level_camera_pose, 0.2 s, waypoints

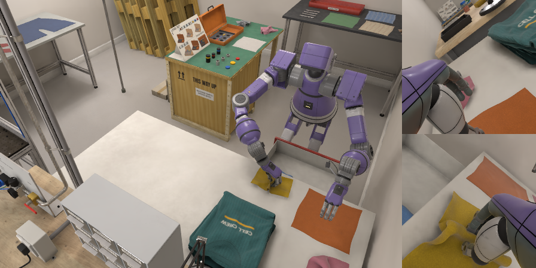R 352 1252 1026, 0 100 0, 86 0 -50, 1, tips 16 44 121, 21 59 124, 4 60 124, -13 58 122. L 527 1145 769, -9 99 -14, 55 17 82, 57, tips 15 -11 125, 21 -83 125, 4 -83 125, -13 -83 122. Base. Camera 2067, -1 67 75, 100 2 0
R588813506500600500586500450001t500500500i500500500m500500500r500500500 L632786442491599486555517582057t500500500i500500500m500500500r500500500 B500500500

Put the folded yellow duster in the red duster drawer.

R588808507500600500586500450000t501507497i500495499m500499500
